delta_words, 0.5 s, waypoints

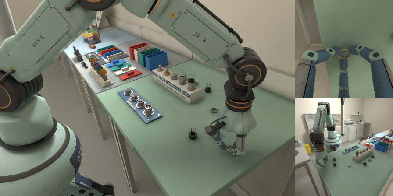R 191 458 405, 1 100 0, 0 0 100, 23, tips 0 -19 146, 17 10 146, -17 10 146. Base. Camera 497, -6 54 84, 99 11 0

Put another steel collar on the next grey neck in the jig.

R left 127 up 40 away 139 tipaway 0 close 15t500506497i492495496m508495496
